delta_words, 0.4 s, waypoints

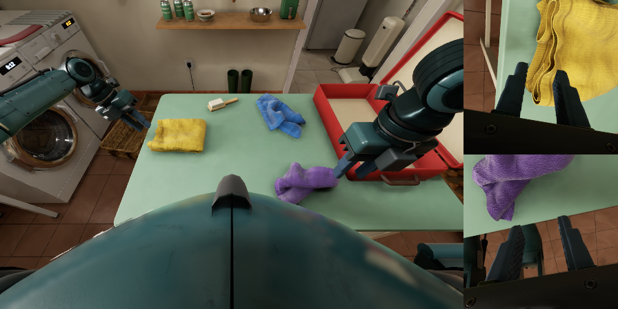R 245 314 181, -1 100 0, 100 1 -1, 37. L -306 428 427, 44 90 -1, 90 -44 -2, 28. Base. Head 0 54. Camera 495, 0 81 58, 100 0 0

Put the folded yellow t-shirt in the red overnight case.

R right 0 L left 14 up 45 near 18 tipaway 2 cw 5 tipleft 10 E501500
